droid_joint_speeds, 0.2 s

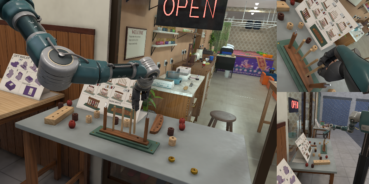R joints -51 22 79 82 87 -71 -64, 11 -638 181, 3 -1 -100, 97 -26 3, 0, tips 15 39 124, 24 57 126, 7 49 125, -10 41 60, -21 41 54. Torso joints 884. Base. Camera -784 -303 504, 88 -38 -28, -37 -93 9

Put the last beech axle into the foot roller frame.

[0.14, 0.16, -0.07, -0.44, 0.01, 0.05, -0.28, 1.00, 0.000, 0.000, 0.000, 0.000, 0.000, 0.000, 0.000, 0.000, 0.000, 0.000, 0.000, 0.000, 0.000, 0.000, 0.000, 0.000, 0.000, 0.000, 0.00]
